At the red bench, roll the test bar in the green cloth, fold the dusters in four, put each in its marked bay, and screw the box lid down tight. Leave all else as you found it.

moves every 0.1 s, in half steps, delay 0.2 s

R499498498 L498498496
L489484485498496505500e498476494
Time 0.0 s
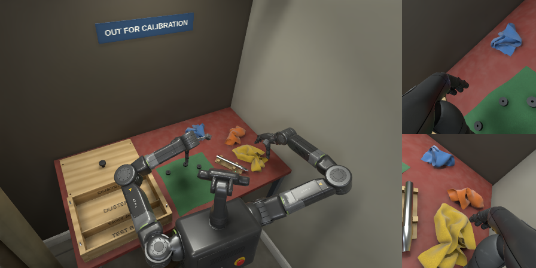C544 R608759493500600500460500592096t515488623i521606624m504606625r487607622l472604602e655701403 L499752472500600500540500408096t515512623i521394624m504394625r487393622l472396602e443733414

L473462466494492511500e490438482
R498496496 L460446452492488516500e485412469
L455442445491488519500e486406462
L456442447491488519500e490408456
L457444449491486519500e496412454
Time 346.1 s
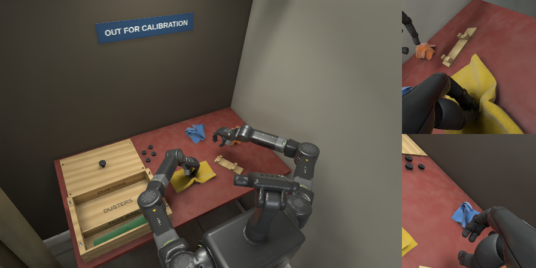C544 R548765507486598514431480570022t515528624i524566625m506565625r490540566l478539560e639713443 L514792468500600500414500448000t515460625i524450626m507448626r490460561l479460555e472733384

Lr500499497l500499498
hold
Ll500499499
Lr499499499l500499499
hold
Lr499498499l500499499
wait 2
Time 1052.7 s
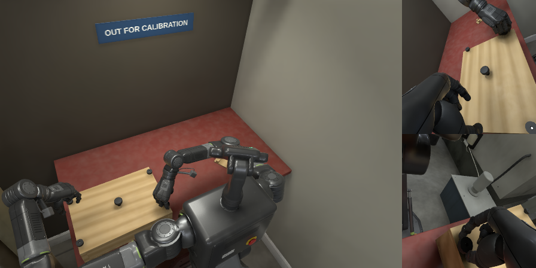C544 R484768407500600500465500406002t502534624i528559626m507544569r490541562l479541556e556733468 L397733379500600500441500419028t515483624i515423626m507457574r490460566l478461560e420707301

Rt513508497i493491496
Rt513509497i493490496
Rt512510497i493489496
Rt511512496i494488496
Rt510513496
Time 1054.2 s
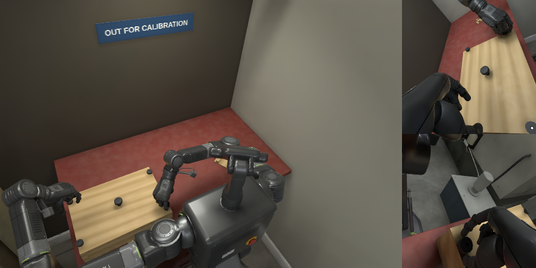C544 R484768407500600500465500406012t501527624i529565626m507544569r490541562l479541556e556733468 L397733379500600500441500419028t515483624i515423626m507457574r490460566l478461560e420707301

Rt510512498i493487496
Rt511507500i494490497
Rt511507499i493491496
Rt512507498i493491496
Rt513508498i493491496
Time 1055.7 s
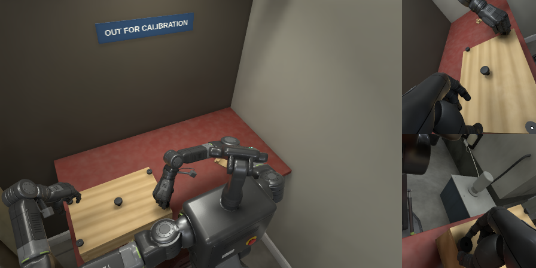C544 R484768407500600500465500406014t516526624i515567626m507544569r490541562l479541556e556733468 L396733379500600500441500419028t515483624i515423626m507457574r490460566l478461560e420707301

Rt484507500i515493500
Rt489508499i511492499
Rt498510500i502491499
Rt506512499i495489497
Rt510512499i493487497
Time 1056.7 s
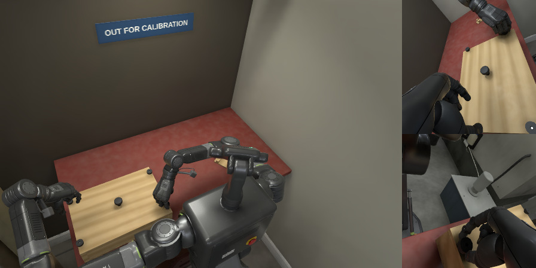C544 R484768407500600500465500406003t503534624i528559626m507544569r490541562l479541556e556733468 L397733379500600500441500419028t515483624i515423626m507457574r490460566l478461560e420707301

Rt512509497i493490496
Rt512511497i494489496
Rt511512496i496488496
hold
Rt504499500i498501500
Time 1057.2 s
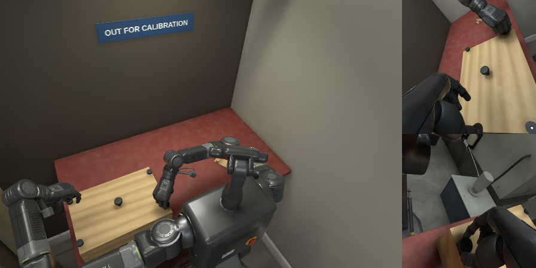C544 R484768407500600500465500406010t511528625i519563626m507544569r490541562l479541556e556733468 L396733379500600500441500419028t515483624i515423626m507457574r490460566l478461560e420707301

Rt502496500i498504500
Rt501496500i499505500
Rt496497500i504503500
Rt488501500i510500500
Rt484505500i515495500
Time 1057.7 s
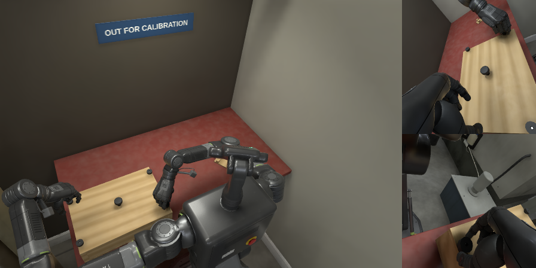C544 R484768407500600500465500406016t517525624i515567626m507544569r490541562l479541556e556733468 L397733379500600500441500419028t515483624i515423626m507457574r490460566l478461560e420707301

Rt486508499i513492499
Rt495509499i506491499
Rt503511499i497490498
Rt509512499i493488497
Rt511508500
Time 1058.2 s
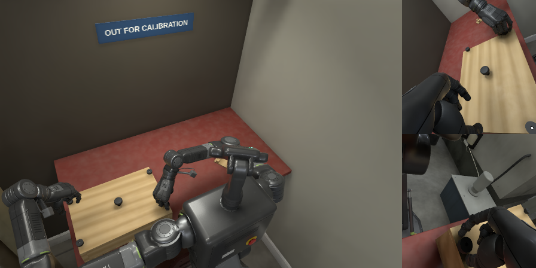C544 R484768407500600500465500406007t499531624i532561625m507544569r490541562l479541556e556733468 L396733379500600500441500419028t515483624i515423626m507457574r490460566l478461560e420707301

Ri494491497
Rt511507499
Rt511507498i493491496
Rt512508497i493491496
Rt513509497i493491496
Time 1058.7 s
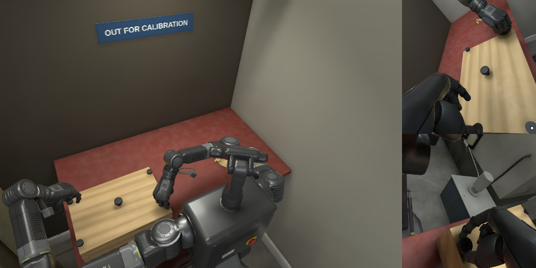C544 R484768407500600500465500406004t503533624i528559626m507544569r490541562l479541556e556733468 L397733379500600500441500419028t515483624i515423626m507457574r490460566l478461560e420707301

Rt513511497i494490496
Rt512512496i495488496
hold
Rt505500500i497500500
Rt503498500i499503500
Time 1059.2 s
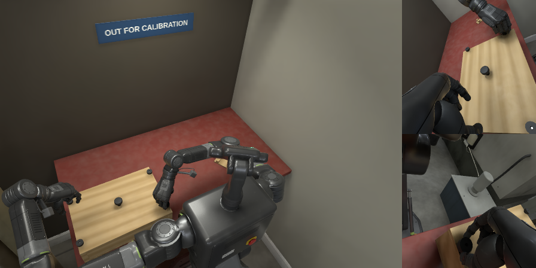C544 R484768407500600500465500406011t512528625i518564626m507544569r490541562l479541556e556733468 L396733379500600500441500419028t515483624i515423626m507457574r490460566l478461560e420707301

Rt502496500i499504500
Rt499497499i501503499
R502500499t491499500i507501500
Rt485504500i513497500
Rt484508500i515493500
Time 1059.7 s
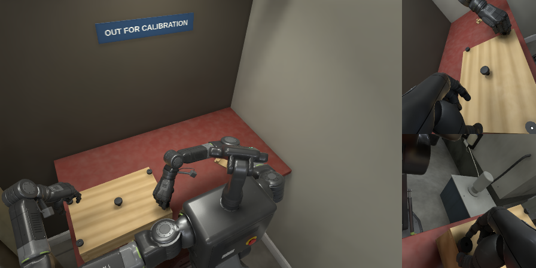C544 R484768407500600500465500406017t516524624i515568626m507544569r490541562l479541556e556733468 L397733379500600500441500419028t515483624i515423626m507457574r490460566l478461560e420707301

Rt491509500i509492500
Rt500510500i501490499
Rt508512499i494488497
Rt510512498i493487496
Rt511508499i494490497
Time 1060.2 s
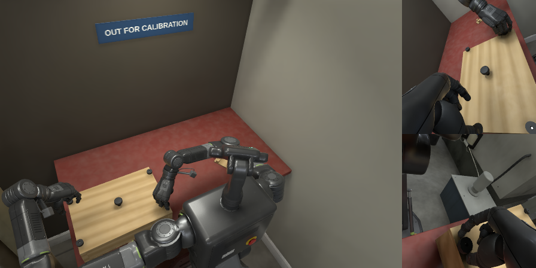C544 R484768407500600500465500406004t499533624i531560626m507544569r490541562l479541556e556733468 L396733379500600500441500419028t515483624i515423626m507457574r490460566l478461560e420707301

Rt511507499i494491497
Rt512507498i493491496
Rt512508498i493491496
Rt513509497i493490495
Rt513510497i494489496
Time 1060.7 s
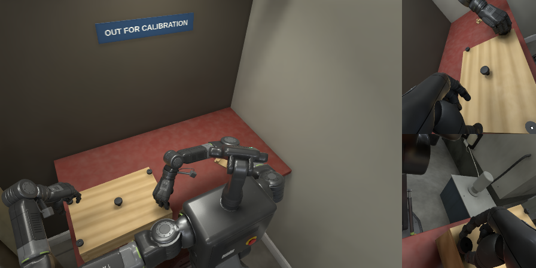C544 R484768407500600500465500406005t503532624i527560626m507544569r490541562l479541556e556733468 L396733379500600500441500419028t515483624i515423626m507457574r490460566l478461560e420707301

Rt512512497i494488496
Rt511513496
hold
Rt503499500i499501500
Rt501495500i499504500
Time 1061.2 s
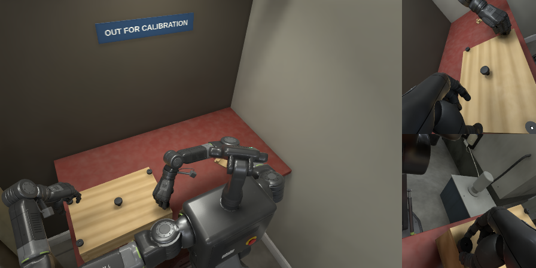C544 R484768407500600500465500406011t514528625i516564626m507544569r490541562l479541556e556733468 L396733379500600500441500419028t515483624i515423626m507457574r490460566l478461560e420707301

hold
Rt495498499i505502499
Rt488502500i512499500
Rt483506500i515495500
Rt487508500i511492500
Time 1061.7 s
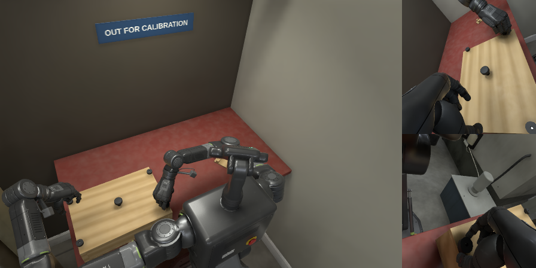C544 R484768407500600500465500406017t515524624i516568626m507544569r490541562l479541556e556733468 L397733379500600500441500419028t515483624i515423626m507457574r490460566l478461560e420707301

Rt496509499i504491499
Rt505511499i496489498
Rt510513499i493488497
Rt511507500i494491497
hold
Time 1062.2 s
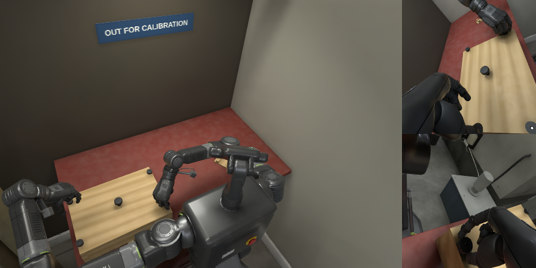C544 R484768407500600500465500406002t501534624i530558625m507544569r490541562l479541556e556733468 L396733379500600500441500419028t515483624i515423626m507457574r490460566l478461560e420707301

Rt511507499i495492497
Rt511508498i494491496
Rt512508497i493491496
Rt513509497i493491496
Rt512511496i493490496
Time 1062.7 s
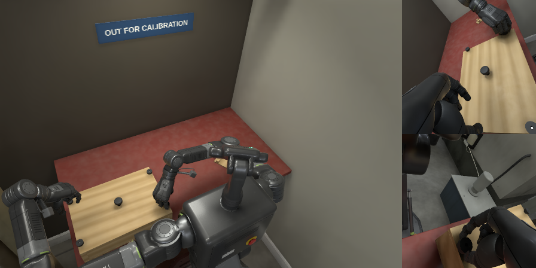C544 R484768407500600500465500406005t504532625i527560626m507544569r490541562l479541556e556733468 L396733379500600500441500419028t515483624i515423626m507457574r490460566l478461560e420707301

Rt511512496i495489496
Rt509513496
Rt504500500i498501500
Rt503497500i499504500
Rt502496500i499505500
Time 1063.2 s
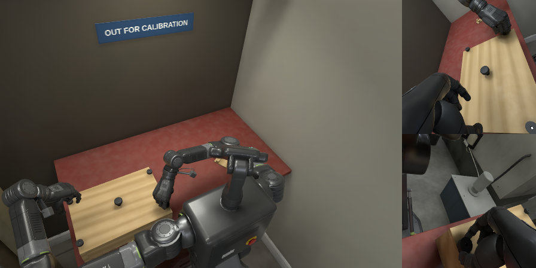C544 R484768407500600500465500406011t514528624i516564626m507544569r490541562l479541556e556733468 L396733379500600500441500419028t515483624i515423626m507457574r490460566l478461560e420707301

Rt498497500i502503500
Rt490500500i509500500
Rt484504500i514496500
Rt484508500i514493500
Rt492509499i507492499
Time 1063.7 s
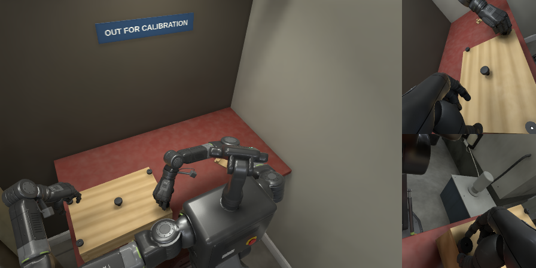C544 R484768407500600500465500406017t513524625i519568626m507544569r490541562l479541556e556733468 L397733379500600500441500419028t515483624i515423626m507457574r490460566l478461560e420707301

Rt502511499i499490498
Rt509512499i493488497
Rt510511499i493488497
Rt511507499i495491497
Ri495492497
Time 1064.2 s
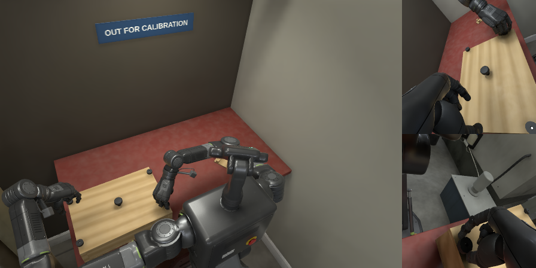C544 R484768407500600500465500406002t501534624i530558625m507544569r490541562l479541556e556733468 L397733379500600500441500419028t515483624i515423626m507457574r490460566l478461560e420707301

Rt512507498i494492496
Rt512508498i493492496
Rt513509497i493491496
Rt513510497i493490496
Rt512512496i494489496
